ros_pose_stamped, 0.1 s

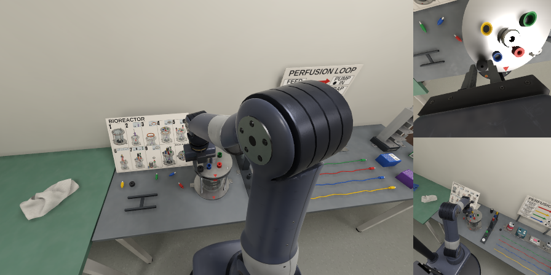R 419 124 223, 0 0 -100, 11 -99 0, 27. Base. Head -7 44. Camera 23 144 763, 72 -8 -69, -11 -99 0
pose: {position: {x: 0.4191, y: 0.1241, z: 0.2226}, orientation: {x: 0.998, y: 0.056, z: -0.001, w: 0.002}}
gripper: {position: 0.0271}
base: {forward: 0.0000, left: 0.0000, turn_left: 0.000}
head: {pan: -0.115, tilt: 0.760}

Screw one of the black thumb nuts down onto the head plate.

pose: {position: {x: 0.4189, y: 0.1242, z: 0.2226}, orientation: {x: 0.998, y: 0.055, z: -0.002, w: 0.002}}
gripper: {position: 0.0005}
base: {forward: -0.0001, left: -0.0001, turn_left: 0.000}
